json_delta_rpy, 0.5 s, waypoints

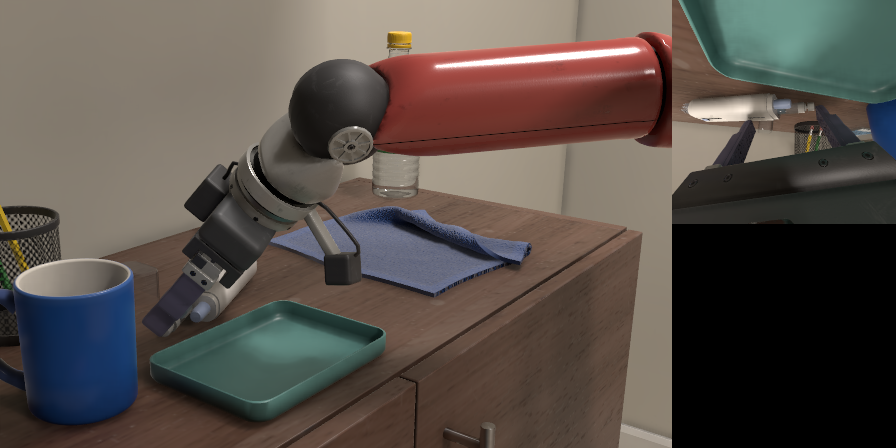R 497 338 35, 66 12 -74, -39 90 -20, 85. Camera -38 821 306, 58 -76 -29, -79 -61 1

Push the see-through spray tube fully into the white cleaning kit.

{"arm": {"position": {"x": 8.4, "y": -16.7, "z": 0.2}}}
